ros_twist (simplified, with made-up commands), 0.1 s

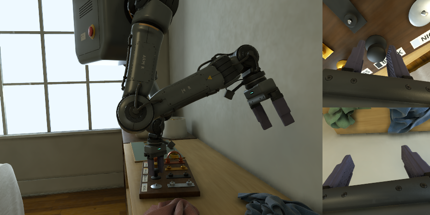R 285 -480 327, 21 -39 -90, 42 86 -27, 94. L 208 42 56, 0 0 -100, -99 -14 0, 44. Base. Camera -396 -874 448, 57 81 -9, 82 -58 -3

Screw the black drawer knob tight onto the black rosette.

right_twist: {linear: {x: 0.000, y: 0.000, z: 0.000}, angular: {x: 0.00, y: 0.00, z: 0.00}}
right_gripper: {position: 0.094}
left_twist: {linear: {x: 0.000, y: 0.000, z: 0.000}, angular: {x: 0.00, y: 0.00, z: 1.00}}
left_gripper: {position: 0.044}
cmd_vel: {linear: {x: 0.000, y: 0.000}, angular: {z: 0.00}}
